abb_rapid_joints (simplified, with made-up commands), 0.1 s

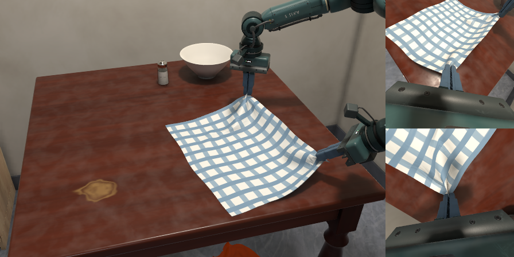R joints -45 104 18 66 -67 69 -77, 381 -639 62, 1 3 -100, 83 -55 -1, 3. L joints 82 -21 -107 92 -147 64 84, 323 -286 65, 48 -56 -68, -75 -66 1, 2. Torso joints 311. Camera 806 380 664, -20 -80 -56, -97 24 -1
T_ROB_R: MoveAbsJ [-44.9,104.0,17.6,66.2,-66.7,69.4,-77.3], v10, fine, tool0;
T_ROB_R: g_MoveTo 2.5;
T_ROB_L: MoveAbsJ [81.6,-20.7,-106.8,92.4,-147.3,63.5,84.1], v10, fine, tool0;
T_ROB_L: g_MoveTo 1.8;
Set_torso [310.9];

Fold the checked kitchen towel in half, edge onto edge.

T_ROB_R: MoveAbsJ [-33.0,102.7,15.0,69.3,-71.7,77.1,-72.2], v500, fine, tool0;
T_ROB_R: g_MoveTo 4.2;
T_ROB_L: MoveAbsJ [86.7,-15.7,-101.2,96.5,-140.1,60.8,78.3], v300, fine, tool0;
T_ROB_L: g_MoveTo 3.8;
